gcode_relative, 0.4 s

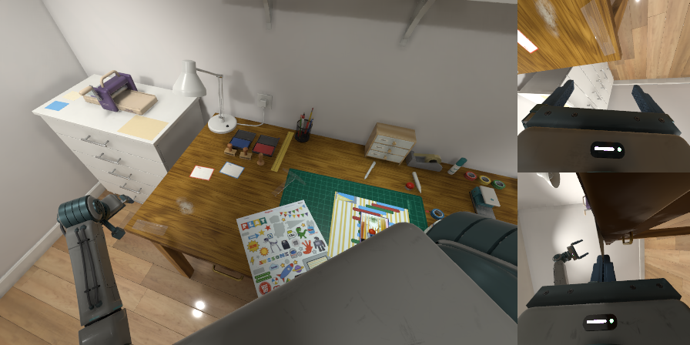R 247 -126 2, 91 43 1, 1 0 -100, 0. L 662 239 177, 52 0 -85, -33 92 -20, 110. Head -26 50. Camera 121 -33 836, 57 -28 -77, -43 -90 0

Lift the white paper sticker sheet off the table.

T1 G91 G1 X3.1 Y24.0 Z20.2 A0.3 B4.1 C-0.1 S0.0
